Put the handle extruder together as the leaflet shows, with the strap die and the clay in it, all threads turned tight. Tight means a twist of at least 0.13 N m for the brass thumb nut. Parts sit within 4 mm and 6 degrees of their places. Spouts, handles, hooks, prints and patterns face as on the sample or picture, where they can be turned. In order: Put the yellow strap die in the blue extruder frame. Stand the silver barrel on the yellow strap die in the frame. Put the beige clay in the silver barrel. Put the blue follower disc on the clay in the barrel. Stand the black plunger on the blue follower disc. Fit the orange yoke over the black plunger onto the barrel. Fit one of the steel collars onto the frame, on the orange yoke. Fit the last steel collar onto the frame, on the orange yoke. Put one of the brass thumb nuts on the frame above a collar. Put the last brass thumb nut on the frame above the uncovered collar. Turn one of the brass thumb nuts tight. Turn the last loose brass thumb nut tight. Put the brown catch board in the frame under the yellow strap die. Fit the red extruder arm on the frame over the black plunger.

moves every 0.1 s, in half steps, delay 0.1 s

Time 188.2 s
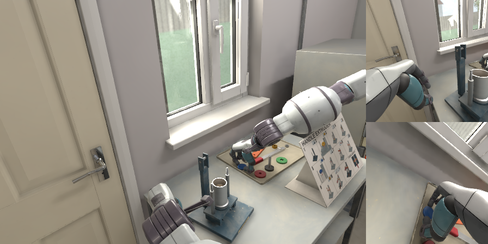C525 R551662469503600504452498588018t525531633i526585635m509555582e668557444 L480635387516588545555530422019t522462653i530422654m506422655e541595243

R497456492t500504499m500500498
R497440482500498500500
R492430463500480500500
R489430443499462498500e525454513
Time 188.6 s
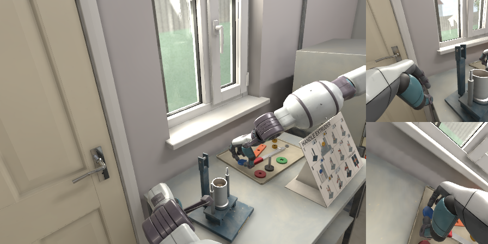C525 R550652467502600504450498587018t524531633i526585635m509555580e671552446 L480635387516588545555530422019t522462653i530422654m506422655e541595243

R487434427499452498500e524454512
R485438418497448500500e522460508
R482442415497448500500e518468507
R478442416498448501500e509474505
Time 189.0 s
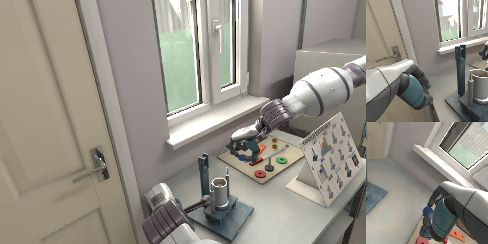C525 R547638451502600504423499564018t524531633i526585635m509555580e675544448 L480635387516588545555530422019t522462653i530422654m506422655e541595243

R472440418498448501500e501480504
R466438420497448500500e494482505
R463438423497448500500e482486503
R457438425497448500500e472490504
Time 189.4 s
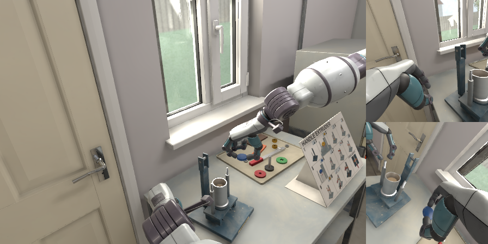C525 R540624431500600505403499526018t524531633i526585635m509555580e674540449 L480635387516588545555530422019t522462653i530422654m506422655e541595243

R451440429497448500500
R445442432497448500500
R441442434497448500500
R440448435497450500500
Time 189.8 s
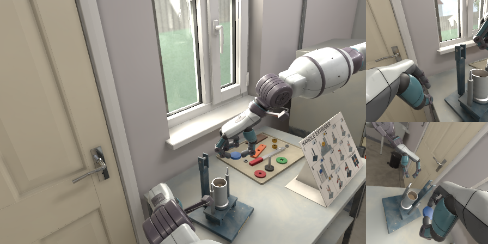C525 R529611416499600504401500487018t524531633i526585635m509555580e665540449 L480635387516588545555530422019t522462653i530422654m506422655e541595243

R442476438498458501500
R448506446498470501500
R467540464499484498500
R484556482e473522491
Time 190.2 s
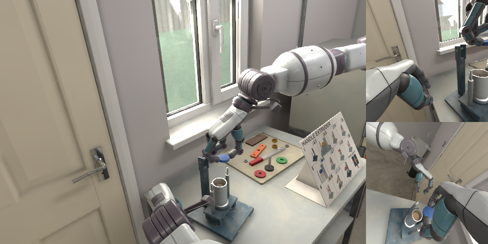C525 R519611405499600503407500464018t524531633i526585635m509555580e652545447 L480635387516588545555530422019t522462653i530422654m506422655e541595243

R495564494e490518493
R499558498
R502546499
R500528500
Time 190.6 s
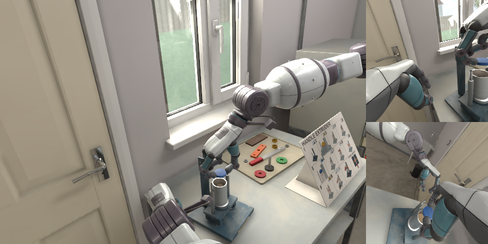C525 R518623404499600503407500464018t524531633i526585635m509555580e650549446 L480635387516588545555530422019t522462653i530422654m506422655e541595243

R500512500
R500506500
hold
hold
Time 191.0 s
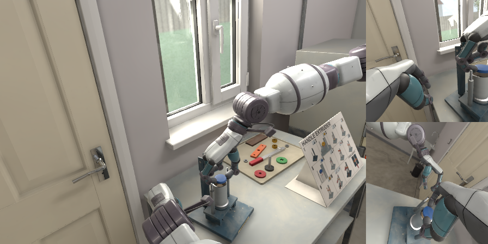C525 R518625404499600503407500464018t524531633i526585635m509555580e650550445 L480635387516588545555530422019t522462653i530422654m506422655e541595243

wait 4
R498504501
R497508502
R497512502
R497512502
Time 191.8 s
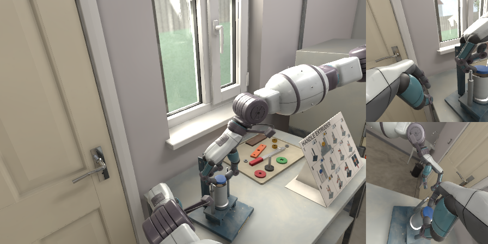C525 R518626405499600503407500464018t524531633i526585635m509555580e649550445 L480635387516588545555530422019t522462653i530422654m506422655e541595243

R498512501
R500510500
hold
hold
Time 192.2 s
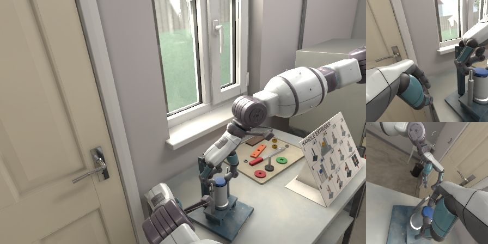C525 R518628405499600503407500464018t524531633i526584635m509555580e649551445 L480635387516588545555530422019t522462653i530422654m506422655e541595243

hold
Rt500502500i500498500
Rt500501500i500499500
Rt500499500i500501500
hold
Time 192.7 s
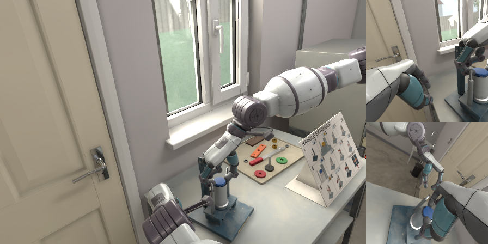C525 R518628405499600502407500464019t524531634i526585635m509555580e649551445 L480635387516588545555530422019t522462653i530422654m506422655e541595243

R500504500t500498500i500502500
Rt500498500i500502500
Rt500495500i499505500
Rt500495500i499505500
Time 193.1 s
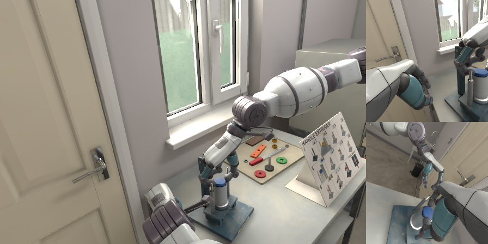C525 R518628405499600503407500464021t524529633i526587634m509555580e649551445 L480635387516588545555530422019t522462653i530422654m506422655e541595243

Rt500495500
Ri500500501
Ri500499500
Rt500500501m500500502
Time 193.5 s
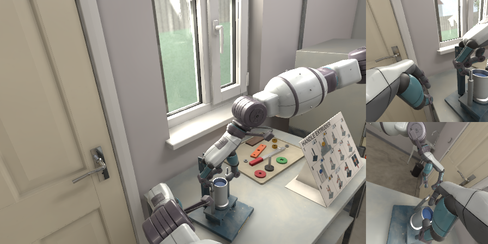C525 R518629405499600503407500464028t524524633i525590635m509555580e649551445 L480635387516588545555530422019t522462653i530422654m506422655e541595243

R500500500t500502500m500499507
Rt500502500m500500507
Ri500500501m500500508
R500498500m500500507
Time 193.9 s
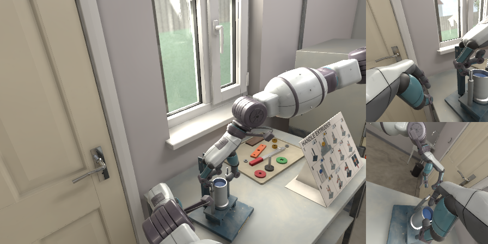C525 R518629405499600503407500464026t524526633i525590634m509555586e649551445 L480635387516588545555530422019t522462653i530422654m506422655e541595243

R500496500
R500490500
R500482500
R500466500
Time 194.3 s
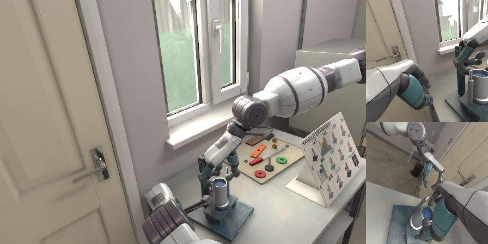C525 R518627405499600503407500464025t524526633i525590635m509554592e649551445 L480635387516588545555530422019t522462653i530422654m506422655e541595243

R500446500
R504432505
R513430513e518464514
R515444513500500500500
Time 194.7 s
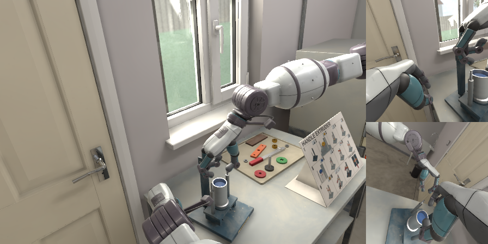C525 R518615406499600503407500464025t524526633i525590635m509554592e652545447 L480635387516588545555530422019t522462653i530422654m506422655e541595243

R510466510
R504484505
hold
hold
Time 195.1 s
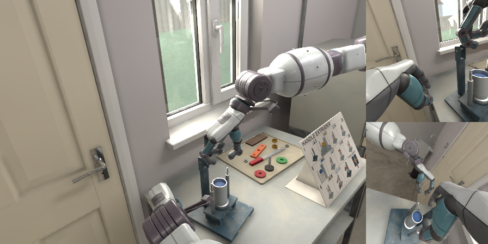C525 R520609407498600503407500464025t524526633i525590635m509554592e653543448 L480635387516588545555530422019t522462653i530422654m506422655e541595243

hold
hold
Rt500499501i499502502
Rt501494510i498510511
Rt501480519i497524518
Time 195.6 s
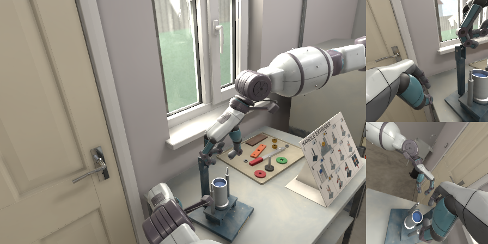C525 R520609407499600503407500464029t524524636i524593640m509554592e653543448 L480635387516588545555530422019t522462653i530422654m506422655e541595243

Rt501468517i498531514
Rt500469509i500524506
Rt497481501i500512500
Ri500506499
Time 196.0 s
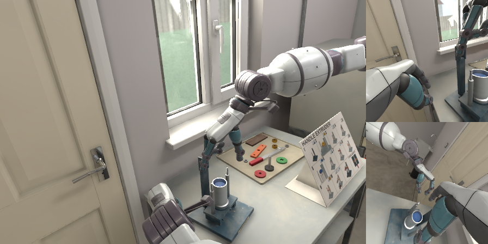C525 R520609407499600503407500464081t524489653i522626654m509554592e653543448 L480635387516588545555530422019t522462653i530422654m506422655e541595243

Rt497497499
hold
hold
R500490500t500503501i500497501
R503478500t500507501i500493502
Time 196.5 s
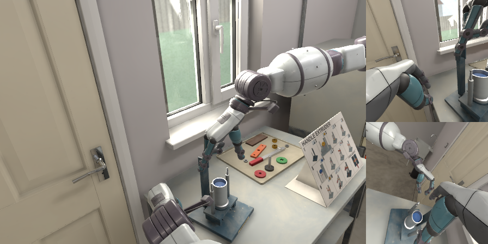C525 R520607407499600503407500464083t522488653i522628653m509554592e653543448 L480635387516588545555530422019t522462653i530422654m506422655e541595243

R513462507500502500500t500510501i500491502
R528458516500506500500t500511500i500490501
R552484531497514500500t500510500i500490500
R573518542497522500500t500510500i500490500
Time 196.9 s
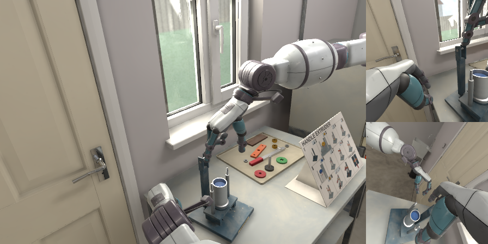C525 R528603412499600502404500471062t522502653i522614655m509554592e661539449 L480635387517588545555530422019t522462653i530422654m506422655e541595243

R583536549497526500500t499510500i499490500
R582540548496526498500t499511500i499489500
R581542549494526499500t500511500i500489500
R578542551496526501500t500510500i500490500
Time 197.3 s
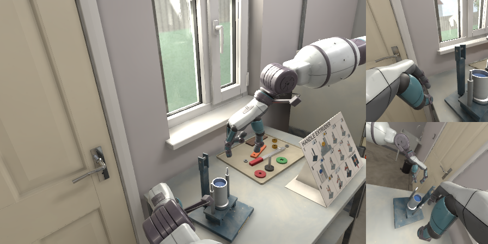C525 R544610421499600500401499488045t521513653i521602655m509554592e679533450 L480635387516588545555530422019t522462653i530422654m506422655e541595243

R575542558497528500500t500510500i500490500
R570542562497528500500t500509500i501490500
R567544567497526500500t500509500i501489500
R562544571497526500500t500509500i501489500
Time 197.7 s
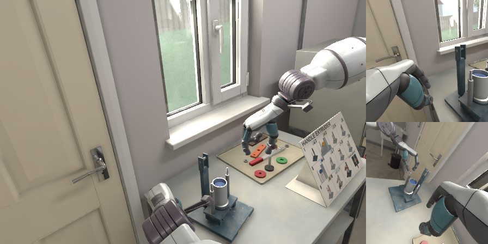C525 R561620436499600497401499511025t521526653i522588655m509554592e693526448 L480635387516588545555530422019t522462653i530422654m506422655e541595243

R557542574497526500500t500510500i501489500
R554540577497526500500t500510500i501494500
R554540580498528501500t500499500i500498500
R551540576497526502500t501503499i501494499m500500499
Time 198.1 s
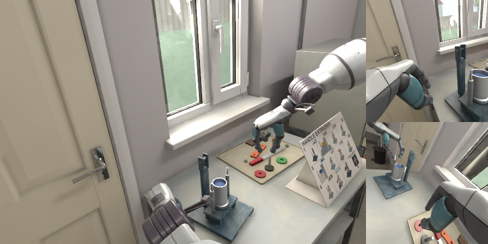C525 R571628451498600496404499529012t521535654i523580655m509554592e699521447 L480635387516588545555530422019t522462653i530422654m506422655e541595243

R544536567497522502500t500501500i500498500m500500501
R536532556498520501500t500505500
R523526533t499500500i500500501
R510520513502504499500t500504499i501496499m500500498
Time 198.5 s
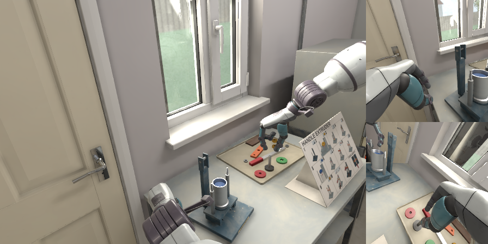C525 R579636462496600494409499542009t521536653i523578655m509554593e702519446 L480635387516588545555530422019t522462653i530422654m506422655e541595243

R500512503t500502500i500500499m499500500
R498506501i500501500
Rm500500501
hold
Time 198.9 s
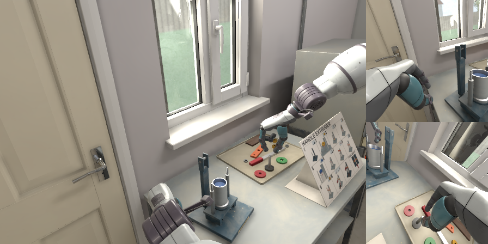C525 R579637463496600495409499542007t521538653i524578655m509554593e701520446 L480635387516588545555530422019t522462653i530422654m506422655e541595243

hold
R500500500
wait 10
R500504500
R500510500
R500522500
R498530501500502500500
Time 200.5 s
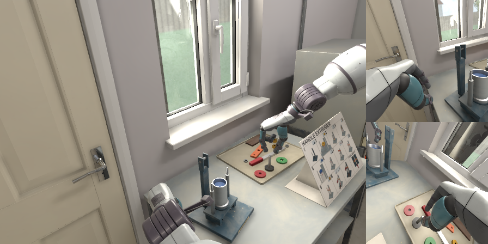C525 R579639463496600495409499542007t521538653i524578655m509554593e700521447 L480635387516588545555530422019t522462653i530422654m506422655e541595243

R500534500
R500532500
R500522500
R500514500
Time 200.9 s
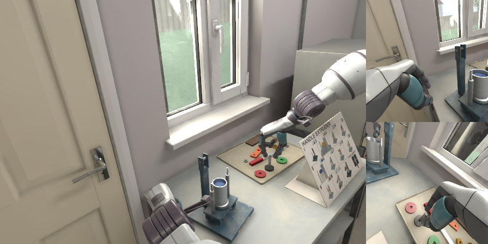C525 R579646463496600495410499543007t521538653i524578655m509554593e698525447 L480635387516588545555530422019t522462653i530422654m506422655e541595243

hold
hold
R500500500
Rt500502500i500497500
Rt500505500i500494500
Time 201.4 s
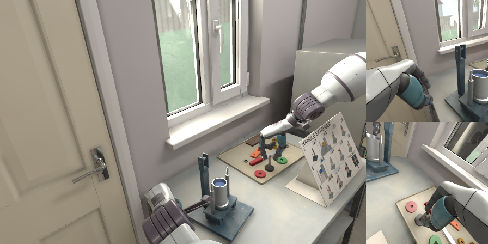C525 R579646463496600495410499543007t521539653i524577655m509554593e698525447 L480635387516588545555530422019t522462653i530422654m506422655e541595243

Rt500505500
Rt500505500i501494500
Rt500505500i501494500
Rt500502499i501496499
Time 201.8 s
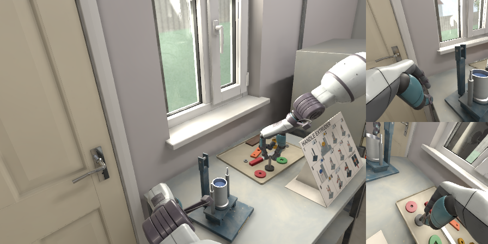C525 R579646463496600495410499543000t521543654i524571656m509554593e698525447 L480635387516588545555530422019t522462653i530422654m506422655e541595243

Rt501509497i502491496m500500497
Rt502515494i503485493m500499496
Rt502518494i503483494
Rm500500496
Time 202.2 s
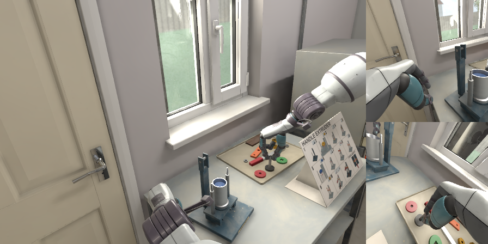C525 R579647463496600495410499543000t521545653i525570655m509554589e698525447 L480635387516588545555530422019t522462653i530422654m506422655e541595243

Rm500500496
Rm500500496
Rm500500496
R500498500
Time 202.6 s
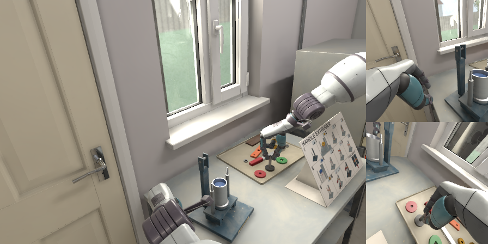C525 R579646463496600495410499543000t521545653i526570655m509554585e698525447 L480635387516588545555530422019t522462653i530422654m506422655e541595243

R500490500t503516495m500500496
R499476498
R498456497t504516494m500501497
R492436493
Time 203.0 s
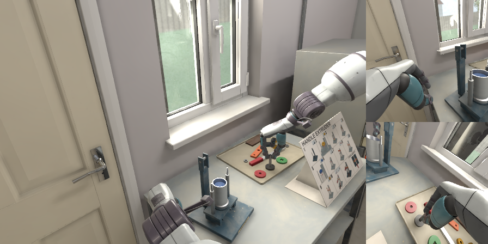C525 R579642462496600495410499543000t521545653i526570655m509554580e699523447 L480635387516588545555530422019t522462653i530422654m506422655e541595243

R481426485500498500500
R470428470500496500500t504516495i501484493m500501499
R454436457500494500500
R441444447500492500500
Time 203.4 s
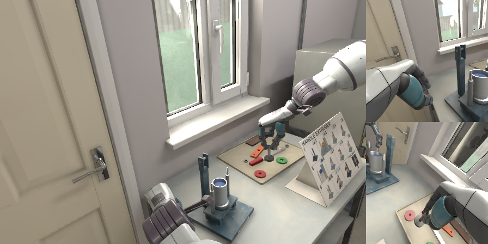C525 R573627457496600495409498541000t521545653i524570655m509556579e701519446 L480635387516588545555530422019t522462653i530422654m506422655e541595243

R434450437498490501500
R431452434497490500500
R431452434499490498500e457522510
R431452434500490500500e452522509
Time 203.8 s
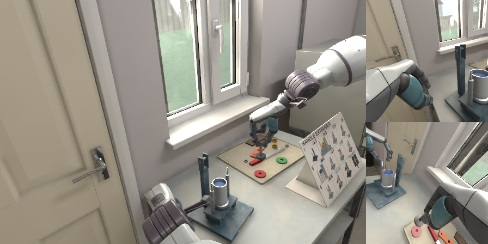C525 R559617444497600494406499534000t522544653i524570654m509556579e694524448 L480635387516588545555530422019t522462653i530422654m506422655e541595243

R422446429501488502500
R424450427500488500500
R430454435500490500500
R431454434500490500500
